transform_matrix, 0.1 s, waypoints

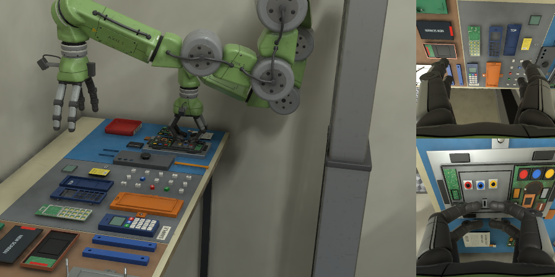R 374 -198 882, 0 0 -100, 100 0 0, 11, tips 18 -14 131, 18 13 131, -18 13 130, -18 -12 130. L 542 284 1110, 0 0 -100, 0 -100 0, 126, tips 18 74 147, 18 -74 147, -18 -74 147, -18 74 147. Base. Camera -27 1606 1616, 17 -92 -37, -98 -20 4
right matrix: 0.002 1.000 0.000 0.374 1.000 -0.002 0.002 -0.198 0.002 0.000 -1.000 0.882; gripper: 0.011; thumb: 0.018 -0.014 0.131; index: 0.018 0.013 0.131; middle: -0.018 0.013 0.130; ring: -0.018 -0.012 0.130
left matrix: 1.000 0.000 -0.002 0.542 0.000 -1.000 0.001 0.284 -0.002 -0.001 -1.000 1.110; gripper: 0.126; thumb: 0.018 0.074 0.147; index: 0.018 -0.074 0.147; middle: -0.018 -0.074 0.147; ring: -0.018 0.074 0.147
base: 0.000 0.000 0.000

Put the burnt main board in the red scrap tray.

right matrix: -0.009 1.000 0.003 0.389 1.000 0.009 0.003 -0.194 0.003 0.003 -1.000 0.899; gripper: 0.014; index: 0.018 0.014 0.131; middle: -0.018 0.014 0.130; ring: -0.018 -0.015 0.131
left matrix: 1.000 0.000 -0.002 0.542 0.000 -1.000 0.002 0.283 -0.002 -0.002 -1.000 1.110
base: 0.000 -0.001 0.000
